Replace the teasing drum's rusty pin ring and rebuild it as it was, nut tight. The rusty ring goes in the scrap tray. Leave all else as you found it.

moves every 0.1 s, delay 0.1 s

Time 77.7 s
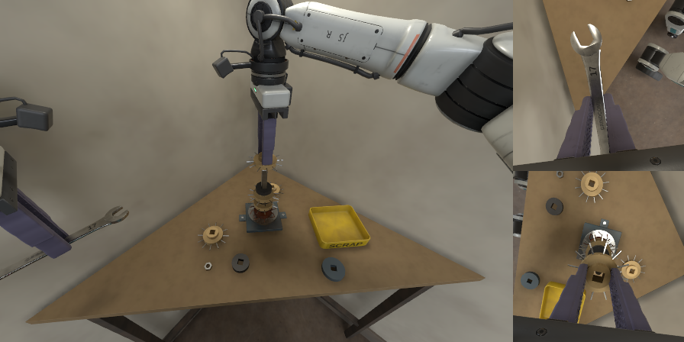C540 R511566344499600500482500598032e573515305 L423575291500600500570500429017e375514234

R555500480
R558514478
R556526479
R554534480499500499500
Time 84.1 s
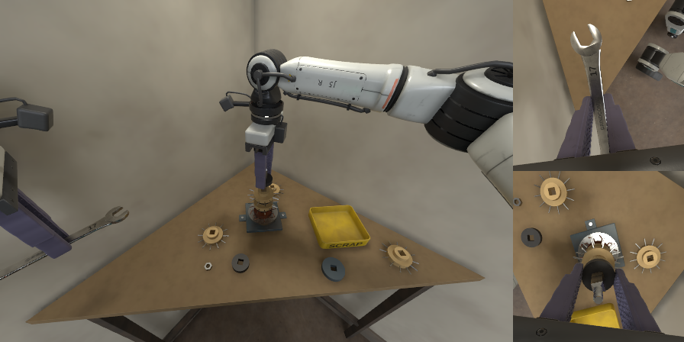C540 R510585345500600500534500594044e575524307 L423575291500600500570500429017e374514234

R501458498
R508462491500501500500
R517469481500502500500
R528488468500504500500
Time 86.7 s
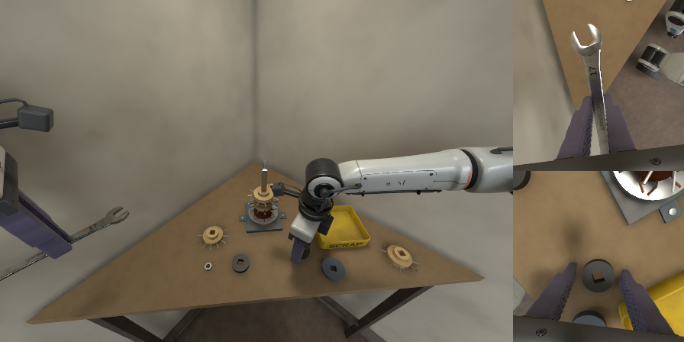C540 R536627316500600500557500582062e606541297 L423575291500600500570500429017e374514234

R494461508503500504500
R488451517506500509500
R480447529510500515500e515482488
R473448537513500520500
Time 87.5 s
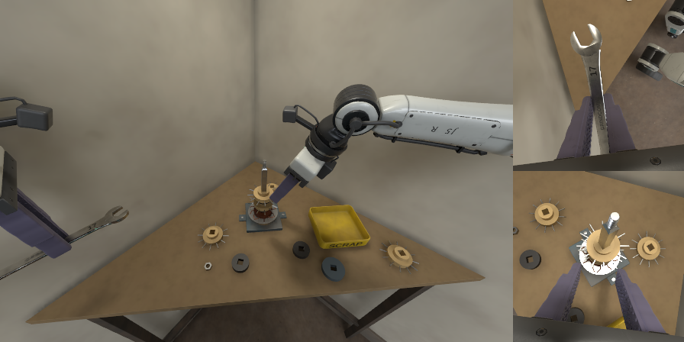C540 R518589338465590525557500582050e613531292 L423575291500600500570500429017e374514234

R472515520501500502500
R484522512
R494518504
R498510501500501500460
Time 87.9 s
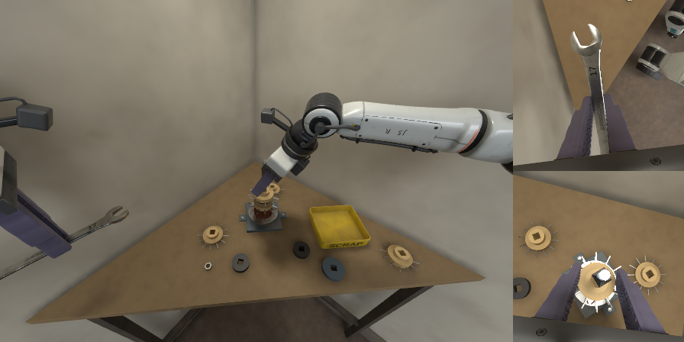C540 R508596346462589526556500583050e603534299 L423575291500600500570500429017e374514234

R500504500500501500460
R500501500500500500460
R501500499500500500460
R501500499500500500490
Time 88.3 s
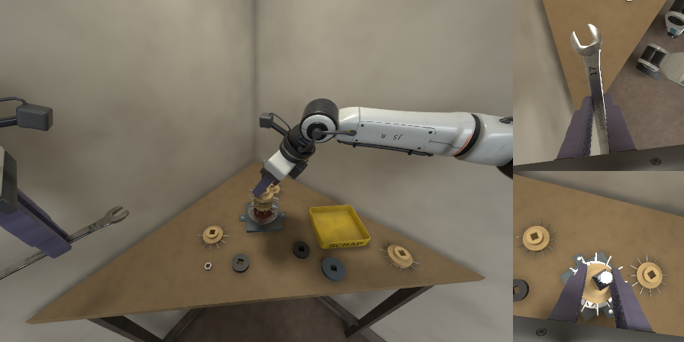C540 R508597346463589526557500582032e602535299 L423575291500600500570500429017e374514234

R500500500500500500490
R500500500500500500490
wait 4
R500491500
R500480500e500488499
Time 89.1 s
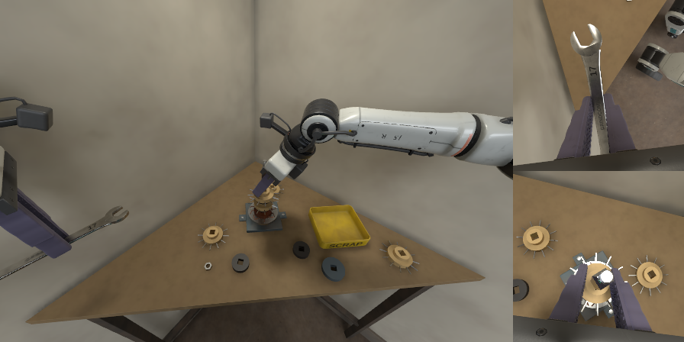C540 R508597346463589526557500582032e602535299 L423575291500600500570500429017e374514234

R500468500
R500461500
R500458500
R500458499
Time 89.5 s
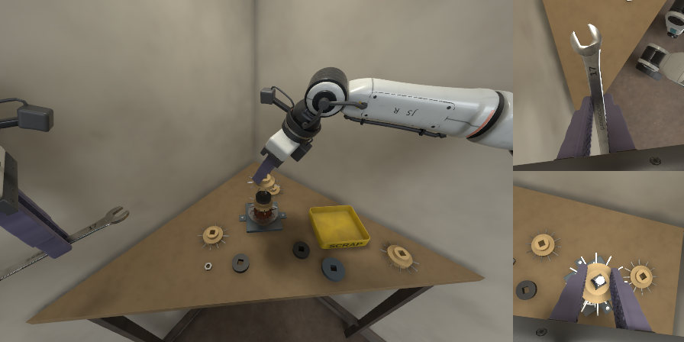C540 R508585346462589526557500582032e602529299 L423575291500600500570500429017e374514234

R500458499
R497459501
R483467506500502500500
R466479510500503500500e465482510
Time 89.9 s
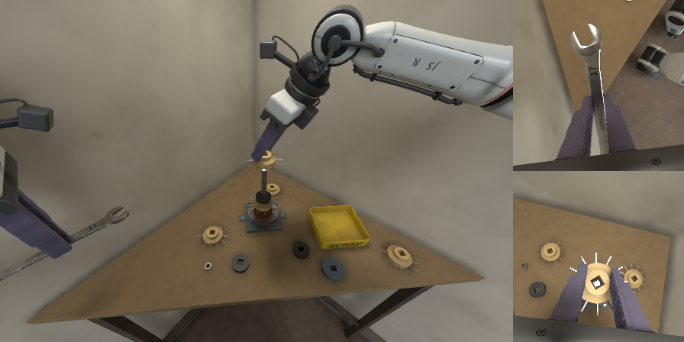C540 R507564347462589526558500582032e600522299 L423575291500600500570500429017e374514234

R453499514501505500500
R450518515501507500500
R459538513501507500500
R470552510501507501500
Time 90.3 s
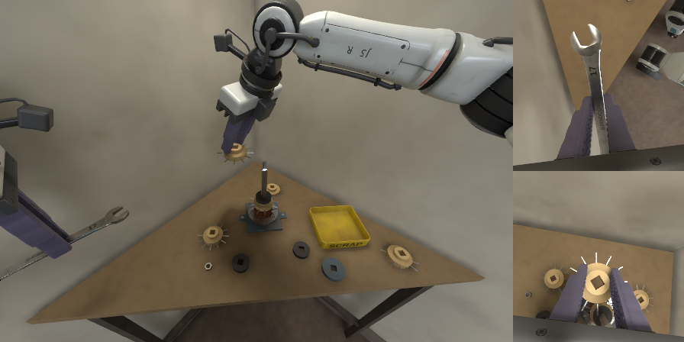C540 R487567352466589529564500577032e581517304 L423575291500600500570500429017e375514234

R477558508501507501500
R480560507500506501500
R480561506500506501500
R480560506501506500500
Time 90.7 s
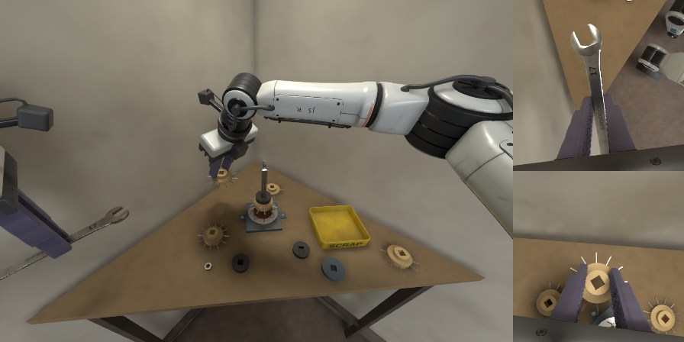C540 R477592356468589532571500570032e570527308 L423575291500600500570500429017e375514234

R483557505501505500500
R487552504500504501500
R493543503500503501500
R498532501
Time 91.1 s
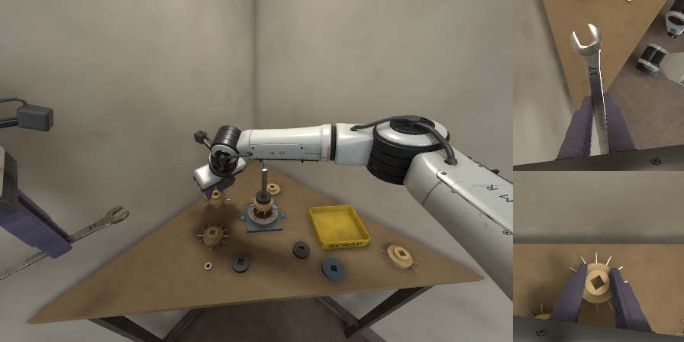C540 R470615358470589534576500565032e560540309 L423575291500600500570500429017e375514234

R500519500
R501510500500500500518e498502500
hold
hold
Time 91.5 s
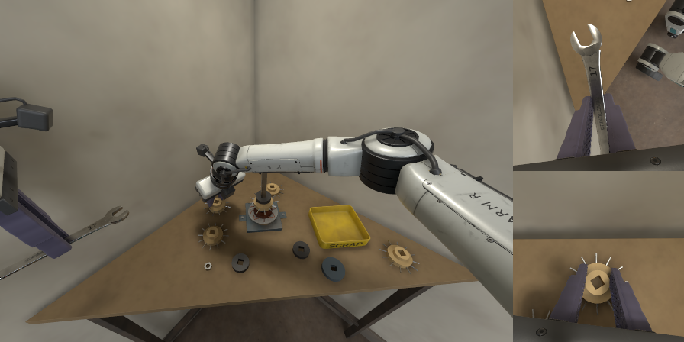C540 R470622358470589535576500564032e558544309 L423575291500600500570500429017e374513234

hold
hold
hold
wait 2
R500491499
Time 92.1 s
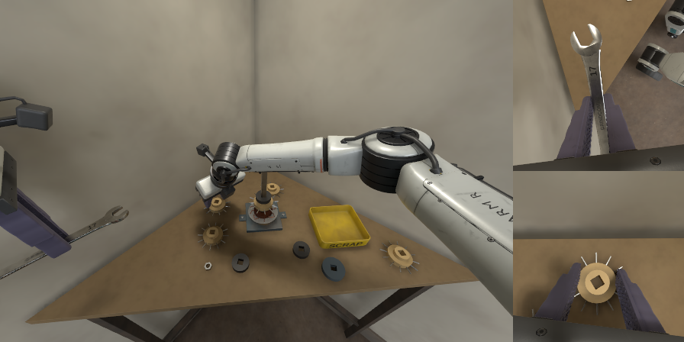C540 R470622358471589535576500564050e558544309 L423575291500600500570500429017e374514234

R502481498500502500512
R513471491500511500500
R526466482500521500500
R537468474500530500500
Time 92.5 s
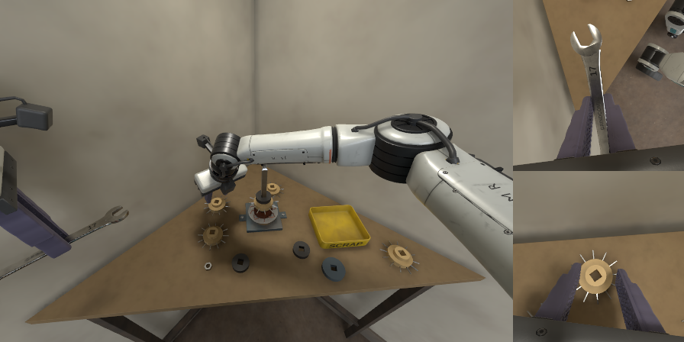C540 R474613355475589538583500555050e560539309 L423575291500600500570500429017e375514234

R544472469500537500500
R548473467500540499500
R549474467499540499500
R548479477499537499500e508480496
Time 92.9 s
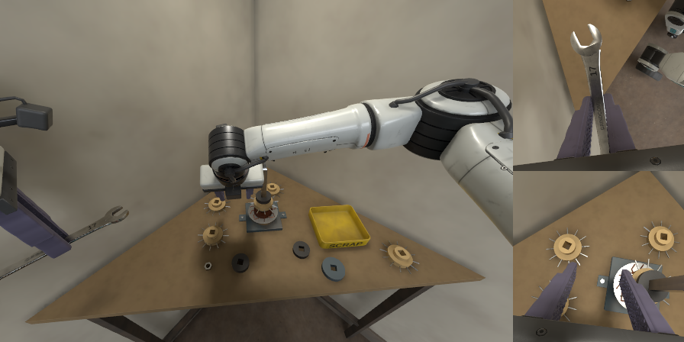C540 R493600342498589546600501504062e568528308 L423575291500600500570500429017e374514234

R545485493499532499500e510487497
R533496513499519499500e511498499
R520506527499507499500
R511516523
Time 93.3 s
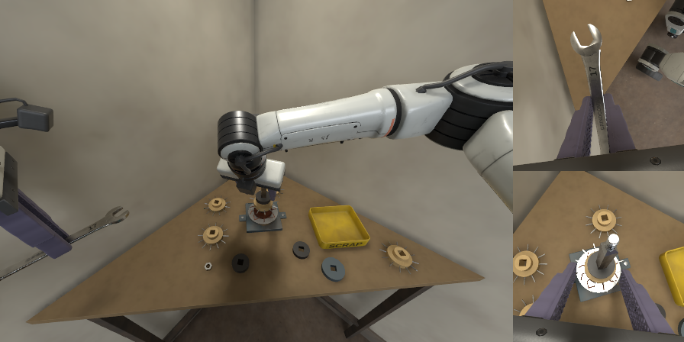C540 R509596342515589543594501467062e573523307 L423575291500600500570500429017e374514234

R505521513
R501516505
R500508501501500500460
R500503499501500500460
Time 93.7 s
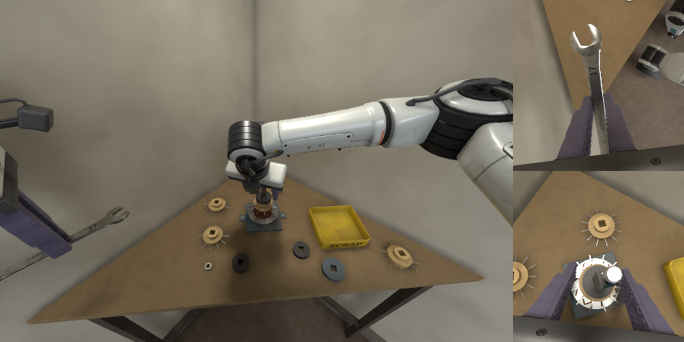C540 R511603347515589543594500466062e574527308 L423575291500600500570500429017e374514234

R500501499500500500460
R500500500500500500460
R499500500500500500490
R499500500500500500490
R499500500500500501490
hold
